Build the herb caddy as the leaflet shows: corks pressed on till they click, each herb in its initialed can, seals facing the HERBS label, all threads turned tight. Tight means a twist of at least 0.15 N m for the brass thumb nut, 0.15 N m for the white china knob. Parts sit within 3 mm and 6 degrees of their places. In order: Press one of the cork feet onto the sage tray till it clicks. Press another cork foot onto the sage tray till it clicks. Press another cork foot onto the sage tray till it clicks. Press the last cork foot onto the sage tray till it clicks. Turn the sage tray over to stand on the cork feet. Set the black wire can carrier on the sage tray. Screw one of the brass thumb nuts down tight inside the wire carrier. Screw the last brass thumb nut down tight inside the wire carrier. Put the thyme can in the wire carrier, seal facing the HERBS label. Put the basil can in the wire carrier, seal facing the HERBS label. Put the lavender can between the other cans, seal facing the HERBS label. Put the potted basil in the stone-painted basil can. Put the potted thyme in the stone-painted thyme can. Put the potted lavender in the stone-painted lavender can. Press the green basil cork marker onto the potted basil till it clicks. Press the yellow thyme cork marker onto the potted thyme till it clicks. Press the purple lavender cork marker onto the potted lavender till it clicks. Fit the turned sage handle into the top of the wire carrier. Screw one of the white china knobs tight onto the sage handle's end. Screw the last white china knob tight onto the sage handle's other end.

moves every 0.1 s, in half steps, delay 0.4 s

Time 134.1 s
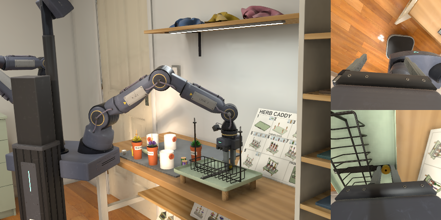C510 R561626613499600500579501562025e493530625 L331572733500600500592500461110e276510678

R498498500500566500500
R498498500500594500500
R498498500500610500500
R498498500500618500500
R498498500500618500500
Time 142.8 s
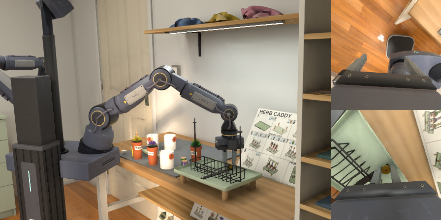C510 R561627613499600500600501505025e494530628 L331572733500600500592500461110e276510678

R498502500500618500500
R498502500500618500500
R498502500500620500500
R498502500500618500500
R498502500500616500500
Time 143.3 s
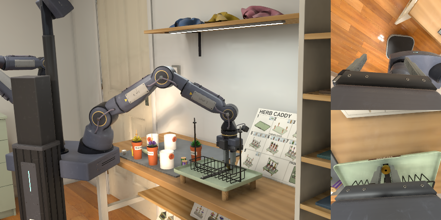C510 R561627613500600500549500413025e495530634 L331572733500600500592500461110e276510678

R498502500500618500500
R498504500500616500500
R498504500500618500500
R498504500500618500500
R498504500500612500500
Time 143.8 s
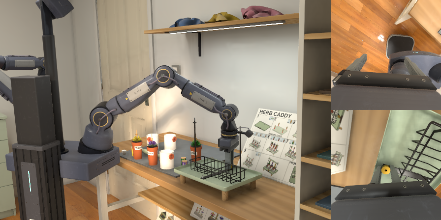C510 R561627613500600500444500417025e497531640 L331572733500600500592500461110e276510678

R498504502500604500500
R498504502500578500500
R498504500500538500500
hold
hold
